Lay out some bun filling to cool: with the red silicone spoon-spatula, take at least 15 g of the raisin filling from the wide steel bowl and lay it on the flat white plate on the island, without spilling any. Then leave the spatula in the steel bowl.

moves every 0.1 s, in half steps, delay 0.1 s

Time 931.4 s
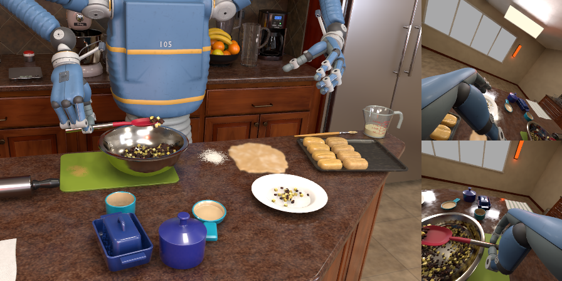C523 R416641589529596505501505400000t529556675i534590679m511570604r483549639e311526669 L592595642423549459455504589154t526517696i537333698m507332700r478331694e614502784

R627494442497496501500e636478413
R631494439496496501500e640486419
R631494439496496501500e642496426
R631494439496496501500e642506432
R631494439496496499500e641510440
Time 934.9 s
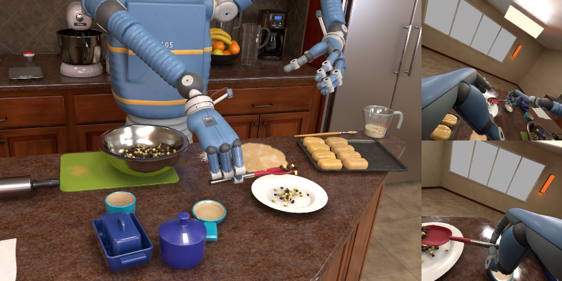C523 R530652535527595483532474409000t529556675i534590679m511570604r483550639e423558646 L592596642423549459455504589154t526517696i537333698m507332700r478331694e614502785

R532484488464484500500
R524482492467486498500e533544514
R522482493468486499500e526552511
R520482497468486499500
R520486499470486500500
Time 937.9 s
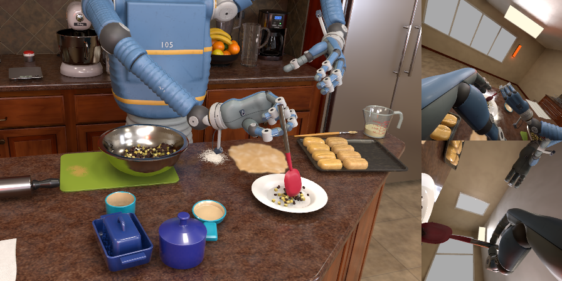C523 R566615558550493414579462549000t529556675i534590679m511570604r483550639e422574647 L592596642423549459455504589154t526517696i537333698m507332700r478331694e614502785

R532504576458492523500
R532506576459492525500
R532512576459492525500
R530516570461494526500
R528524570461494526500e533502514
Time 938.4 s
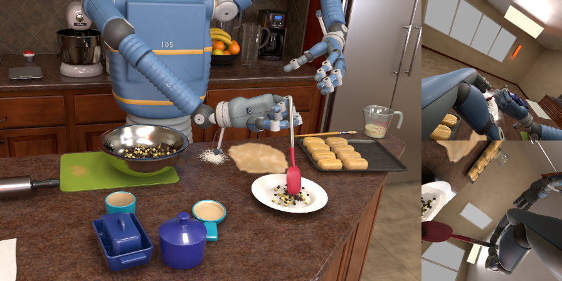C523 R573616572556478420580490559000t529556675i534590679m511570604r483550639e425571648 L592596642423549459455504589154t526517696i537333698m507332700r478331694e614502785

R525526566461494524500e529506515
R521528561465492521500
R516526550470494519500
R510520538478494513500
R506512525486496510500
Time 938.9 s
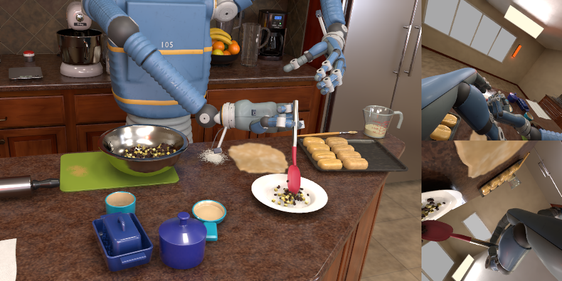C523 R580623586565467431576522561000t529555675i534590679m511570604r483550639e429569649 L592596642423549459455504589154t526517696i537333698m507332700r478331694e614502785

R501504515
hold
R496496505499500502500
hold
hold
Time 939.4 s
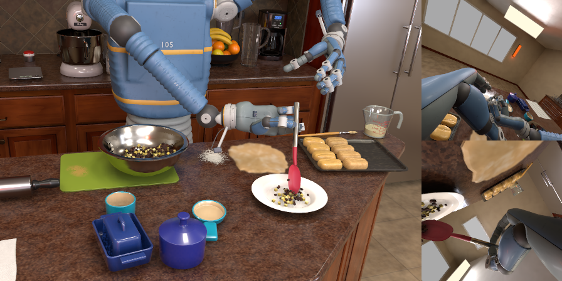C523 R581624588567466434574527561000t529555675i534590679m511570604r483550639e430569650 L592596642423549459455504589154t526517696i537333698m507332700r478331694e614502785

hold
hold
hold
hold
R495490496503502499500
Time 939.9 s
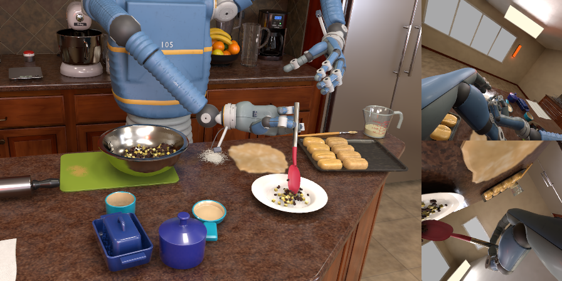C523 R581624588567466434574528561000t529555675i534590679m511570604r483550639e430568649 L592596642423549459455504589154t526517696i537333698m507332700r478331694e614502785

R495482490508502496500
R493466478517506493500
R488454468524508492500
R485444454534512489500
R482438444539514486500
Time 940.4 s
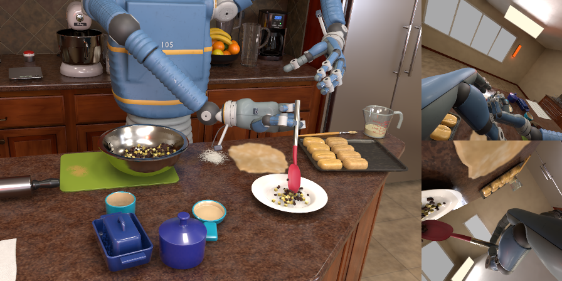C523 R580620584563471428578519560000t529555675i534590679m511570604r483550639e428565648 L592596642423549459455504589154t526517696i537333698m507332700r478331694e614502785

R479438439542516485500
R475444434543516486500e487494495
R471448432544516484500
R470452430544516484500
R466458430542516483500
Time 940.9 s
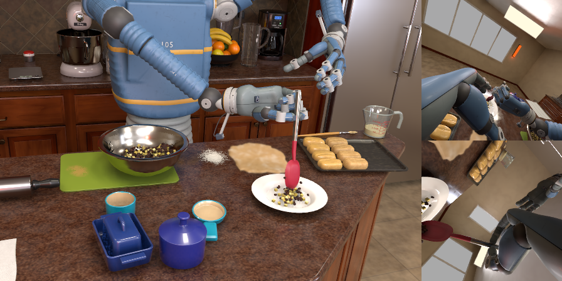C523 R576610569552490415585492552000t529555675i534590679m511570604r483550639e423561646 L592596642423549459455504589154t526517696i537333698m507332700r478331694e614502785

R466462430542516483500
R461470431542516483500
R459474430542516483500
R459482432542516485500
R458486434542516485500e504516501
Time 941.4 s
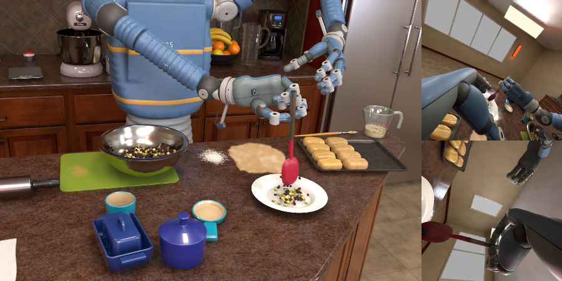C523 R568605553541513410588468536000t529555675i534590679m511570604r483550639e419558645 L592596642423549459455504589154t526517696i537333698m507332700r478331694e614502785

R452492440542518485500e501518498
R445494446540520483500e499510497
R439494457536524483500e498496499 Le500504477
R435494468534528483500e496484501
R427494478531532484500
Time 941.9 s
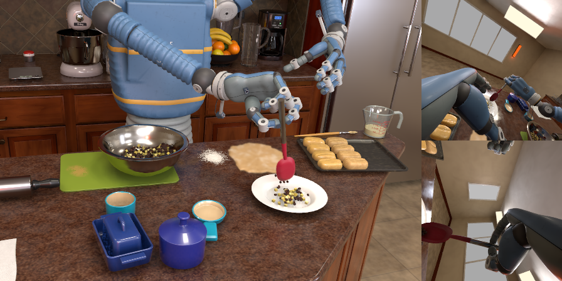C523 R559606541533534412587452514000t529555675i534590679m511570604r483550639e416556643 L592596642423549459455504589154t526517696i537333698m507332700r478331694e614502785

R423496485531536486500
R419496490529538485500
R417502495530538488500
R415502499530538488500e493470502
R416504503530538488500e493474502
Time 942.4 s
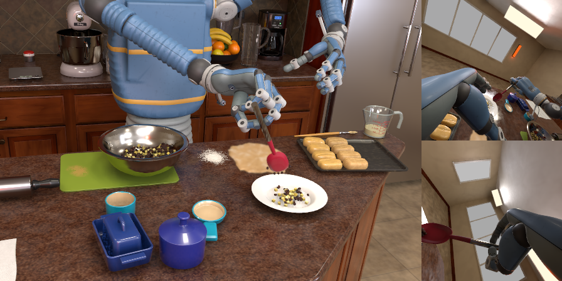C523 R541607537516552416578441478000t529555675i534590679m511570604r483550639e409545642 L592596642423549459455504589154t526517696i537333698m507332700r478331694e614502785

R416508510532538488500e493476502
R417508512530538488500e495478502
R419508517532538488500e495480502
R421510524532538488500e496488501
R422508527531538490500
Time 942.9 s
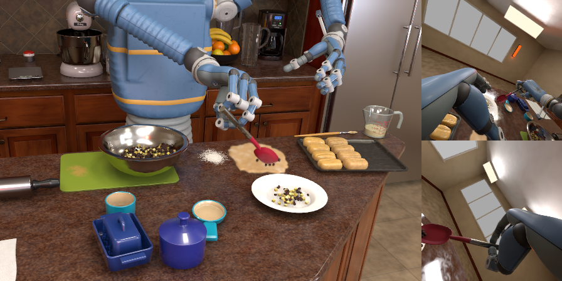C523 R524609539502569428561442447000t529555675i534590679m511570604r483550639e403539642 L592596642423549459455504589154t526517696i537333698m507332700r478331694e614502785

R423510531531538490500
R425510537530538488500
R426508539530538488500
R429508544532538488500
R430508547531538490500e496502499
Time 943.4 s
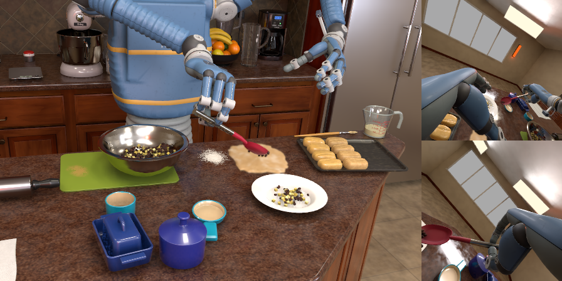C523 R508613547494583445538451422000t529556675i534590679m511570604r483550639e397535642 L592596642423549459455504589154t526517696i537333698m507332700r478331694e614502785

R426506552529536491500
R419504554526532492500
R406500555523526496500
R391496554520522499500
R376494553516518502500e425486501
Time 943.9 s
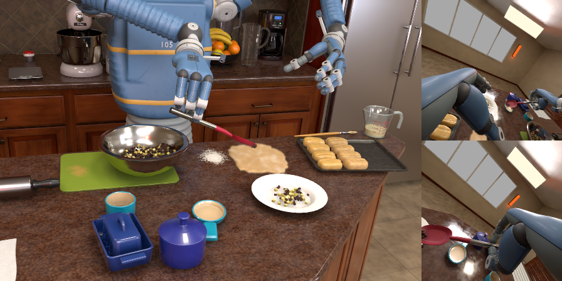C523 R492614558490592463515464408000t529556675i534590679m511570604r483550639e387532642 L592596642423549459455504589154t526517696i537333698m507332700r478331694e614502785

R368494552516514504500e414488503
R365492551515512505500e408488507
R363492550515512505500e409486512
R364492553512514507500e412488515
R364492553512514507500
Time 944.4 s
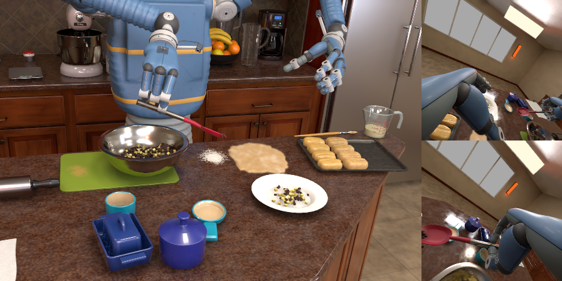C523 R466613569487595472506472404000t529556675i534590679m511570604r483550639e364528644 L592596642423549459455504589154t526517696i537333698m507332700r478331694e614502785

R364492553512512507500
R362492552515512505500
R364496553515514505500e413498528
R367500556517516506500e417502529
R372510560517518506500e427510527
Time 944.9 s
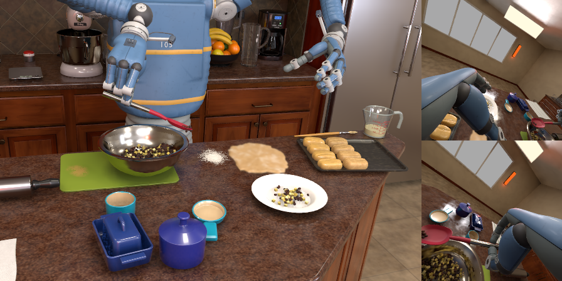C523 R438612580483597480498480402000t529556675i534590679m511570604r483550639e341526651 L592595642423549459455504589154t526517696i537333698m507332700r478331694e614502784

R376518561519518507500e433512527
R387524559519518507500e445514523
R402526554518518509500e460512517
R426520541514514507500
R449514530511510506500
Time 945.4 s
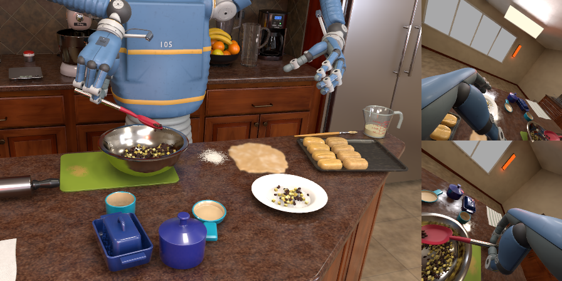C523 R415617593479598493487490401000t529556675i534590679m511570604r483550639e327528657 L592596642423549459455504589154t526517696i537333698m507332700r478331694e614502784

R470506517
R484502509505504504500
hold
hold
hold
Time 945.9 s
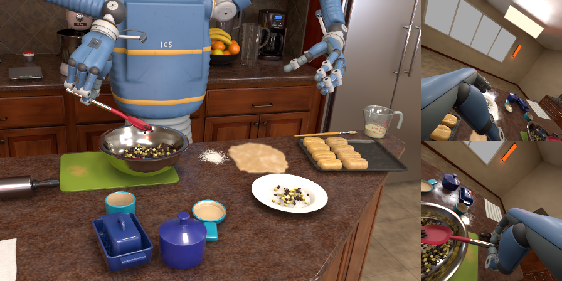C523 R410618596477597498483494402000t529556675i534590679m511570604r483550639e326528657 L592596642423549459455504589154t526517696i537333698m507332700r478331694e614502784

hold
hold
R496496501
R496498501
R496498501
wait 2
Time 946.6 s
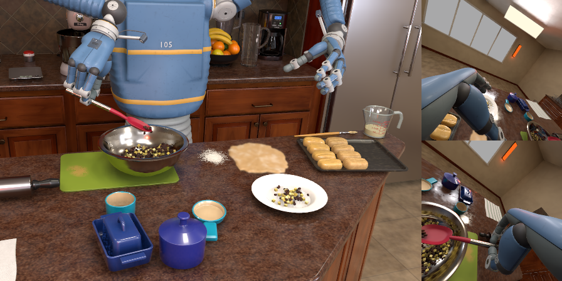C523 R410619596476597498483494402000t529556675i534590679m511570604r483550639e326528657 L592596642423549459455504589154t526517696i537333698m507332700r478331694e614502784

R499504502
R501512503
R506526502499502504500
R510538502498504506500
R516552504499504508500
R519560505498504510500e563524461
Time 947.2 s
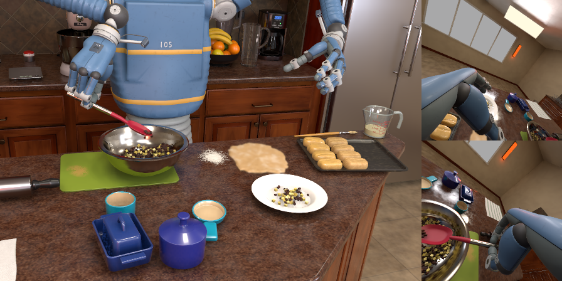C523 R411623595474597498482493402000t529556675i534590679m511570604r483550639e331529654 L592596642423549459455504589154t526517696i537333698m507332700r478331694e614502784

R519562505498502510500
R518560504497502508500
R512552502
R509546503
R508540503
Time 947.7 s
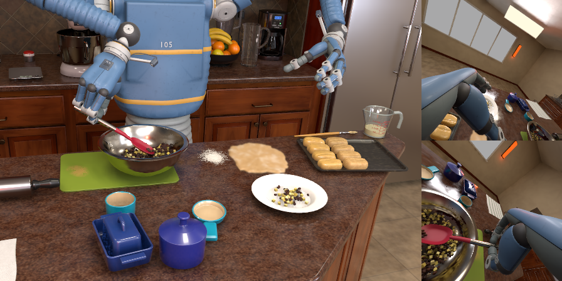C523 R415636596468595498480491402000t529556675i534590679m511570604r483550639e341534648 L592596642423549459455504589154t526517696i537333698m507332700r478331694e614502784

R506538502
R504532501
R504528501
R503522503
R501514503e513520492
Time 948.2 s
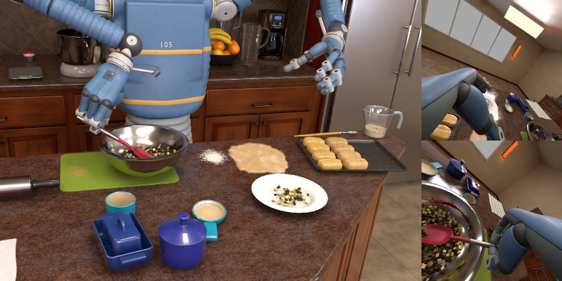C523 R416644596468595498480491402000t529556675i534590679m511570604r483550639e344537647 L592596642423549459455504589154t526517696i537333698m507332700r478331694e614502784

R499506502
hold
hold
hold
R497498501501502498500
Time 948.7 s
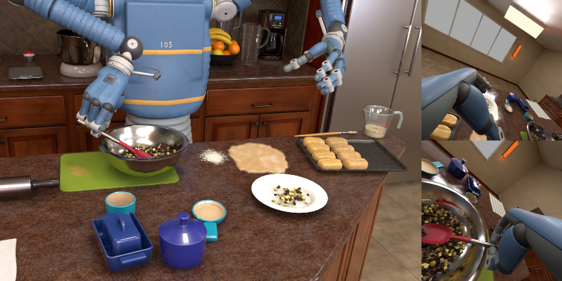C523 R417646596468595498481491402000t529556675i534590679m511570604r483550639e344539646 L592596642423549459455504589154t526517696i537333698m507332700r478331694e614502784

hold
Rt502508497i501492496
R497496501500500500500t500501500i500499500
Rt500499500i500501500
Rt500497500i500502500
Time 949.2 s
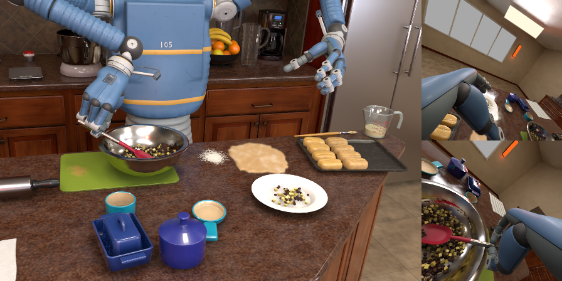C523 R417646596469595498480492402000t529555676i534591680m511570604r483550639e344539646 L592596642423549459455504589154t526517696i537333698m507332700r478331694e614502784

Rt501496500i500503499
R497498503t501493500i499509499m500500503r500502492
Rt501489501i498514499m500500509r500504484
Rt500493501i497512500m500500510r499509477
Rt500497500i498506500m500500510r499510480
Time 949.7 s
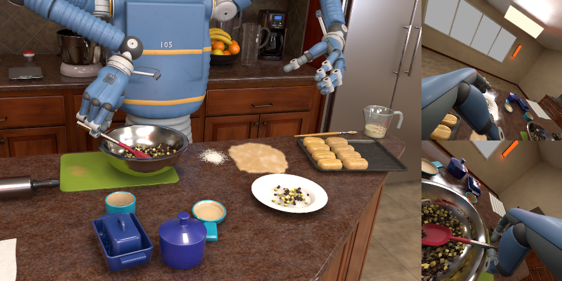C523 R417646596469595498480491402016t529545676i533603678m511569610r483553627e344539646 L592596642423549459455504589154t526517696i537333698m507332700r478331694e614502784

Rm500501507r499506490
Rr499505493
Rr500504496
Rm500500501r500503496
hold
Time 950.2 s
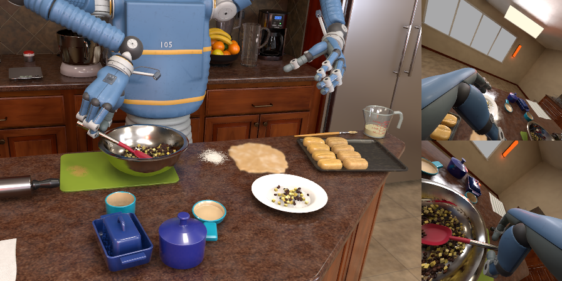C523 R417646596469595498480491402019t529544676i531607678m511570619r482564608e344539646 L592596642423549459455504589154t526517696i537333698m507332700r478331694e614502784

R497494501
R499488502
R499478502
R497462503
R493444502
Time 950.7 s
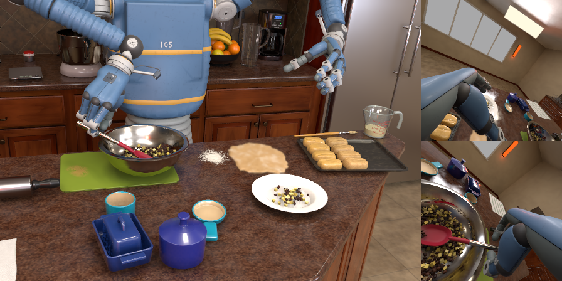C523 R417644596469595498480491402019t529544676i531607678m511570619r482564607e344537647 L592596642423549459455504589154t526517696i537333698m507332700r478331694e614502784

R487424502
R478414503496500499500e470470519
R468414501492500497500
R460426500486500493500
R456444497477500487500
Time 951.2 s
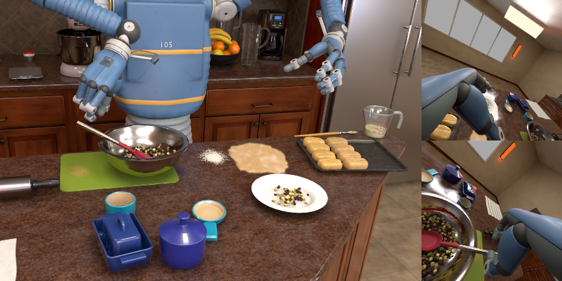C523 R414629596470595495480489403019t529544676i531607678m511570619r482564607e335530652 L592596642423549459455504589154t526517696i537333698m507332700r478331694e614502784

R455464496469500485500
R455480496464500481500
R455488496461500479500
R455492496459500479500e428548534
R455496496459498479500
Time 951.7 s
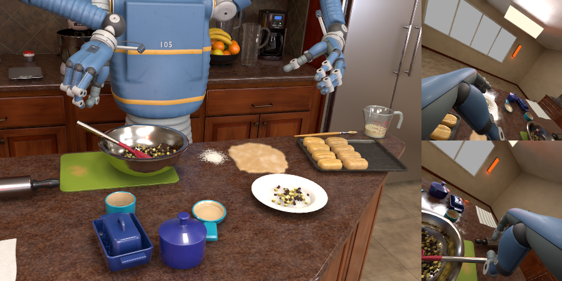C523 R406622593483594472478469408019t529544676i531607678m511570619r482564607e319535660 L592596642423549459455504589154t526517696i537333698m507332700r478331694e614502784

R455498494459498479500
R453498494457500478500
R455498494457500478500
R457498495459500479500
R461500496464500481500
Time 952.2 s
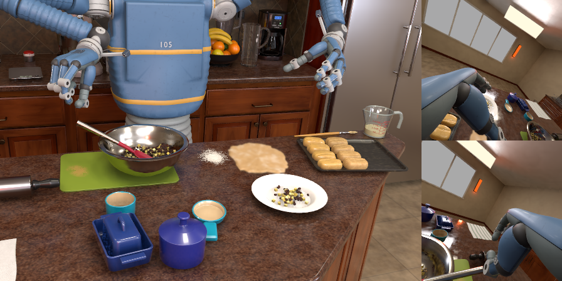C523 R397620590497583444472446421019t529544676i531607678m511570619r482564607e305546669 L592595642423549459455504589154t526517696i537333698m507332700r478331694e614502784

R467500497470498483500
R477500498479498488500
R485500499486500493500
R491498501
hold
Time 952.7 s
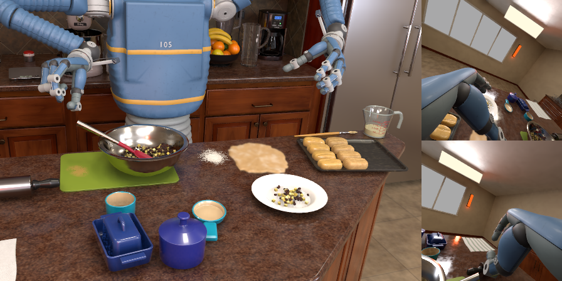C523 R393620588505571430467435432019t529544676i531607678m511570619r482564607e301551673 L592595642423549459455504589154t526517696i537333698m507332700r478331694e614502784

hold
hold
hold
hold
hold
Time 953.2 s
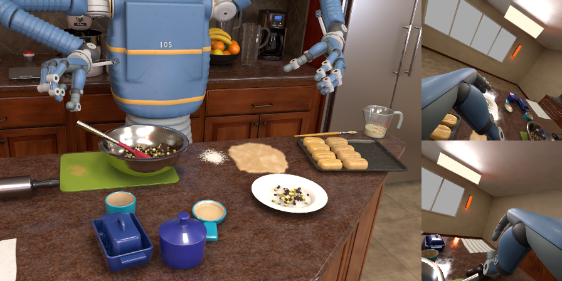C523 R392620588505571430467435432019t529544676i531607678m511570619r482564607e301551673 L592595642423549459455504589154t526517696i537333698m507332700r478331694e614502784

hold
hold
hold
hold
hold
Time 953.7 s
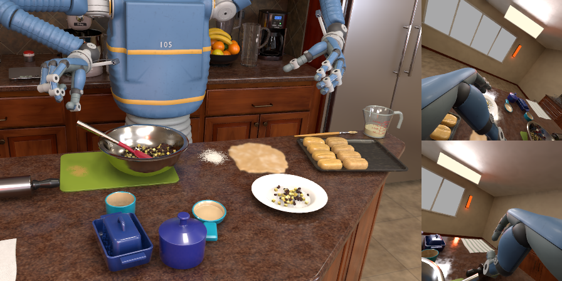C523 R392620588505571430467435432019t529544676i531607678m511570619r482564607e301551672 L592596642423549459455504589154t526517696i537333698m507332700r478331694e614502784

hold
hold
R491490497
R482482491
R464466481
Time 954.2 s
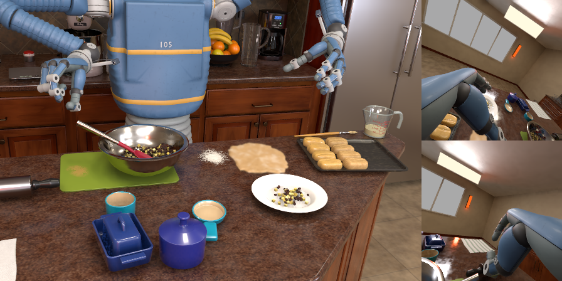C523 R392620588505571430467435432019t529544676i531607678m511570619r482564607e300551673 L592596642423549459455504589154t526517696i537333698m507332700r478331694e614502784

R450452473
R439440467
R438438467
R448448473
R462460482
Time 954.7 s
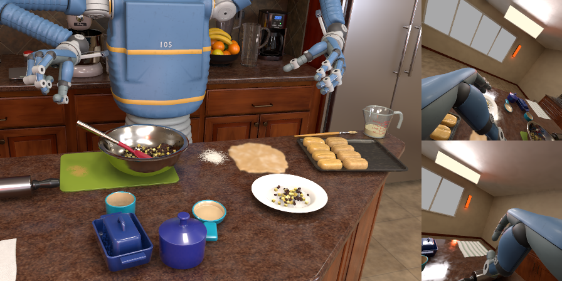C523 R382610582505571430467435431019t529544676i531607678m511570619r482564607e289552687 L592595642423549459455504589154t526517696i537333698m507332700r478331694e614502784

R478476490
hold
hold
hold
R499498504
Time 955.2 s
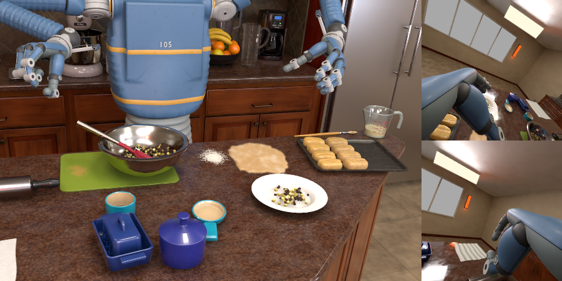C523 R378606579505571430467435432019t529544676i531607678m511570619r482564607e287553690 L592596642423549459455504589154t526517696i537333698m507332700r478331694e614502784

hold
hold
hold
R501496503
hold
hold
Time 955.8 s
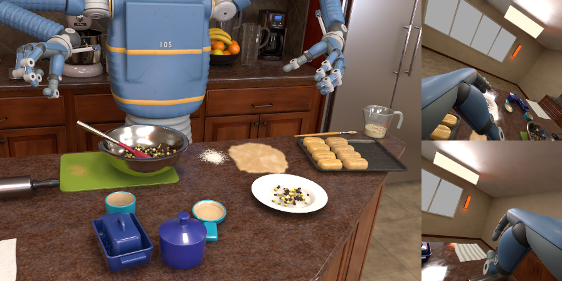C523 R378606579505571430467435432019t529544676i531607678m511570619r482564607e287553690 L592595642423549459455504589154t526517696i537333698m507332700r478331694e614502784

hold
hold
hold
hold
hold
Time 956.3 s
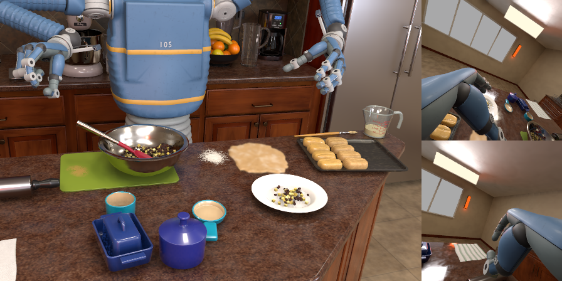C523 R378606579505571430467435432019t529544676i531607678m511570619r482564607e287552690 L592595642423549459455504589154t526517696i537333698m507332700r478331694e614502784

hold
hold
hold
hold
hold
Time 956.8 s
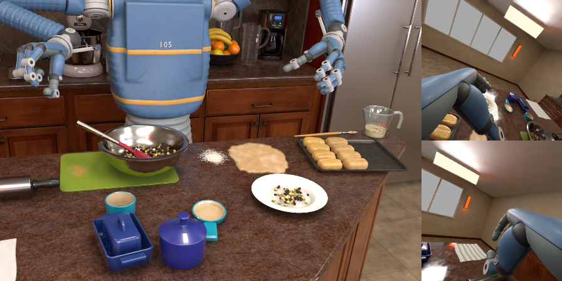C523 R378606579505571430467435432019t529544676i531607678m511570619r482564607e287552690 L592595642423549459455504589154t526517696i537333698m507332700r478331694e614502784

done
